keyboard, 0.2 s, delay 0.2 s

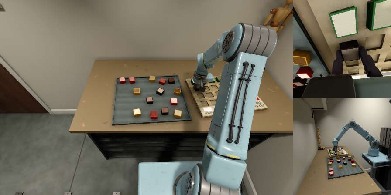R 296 620 585, 1 100 2, 99 -2 13, 35. Base. Camera 662, 0 78 63, 100 0 0

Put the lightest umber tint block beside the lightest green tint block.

> d1 f2 z11
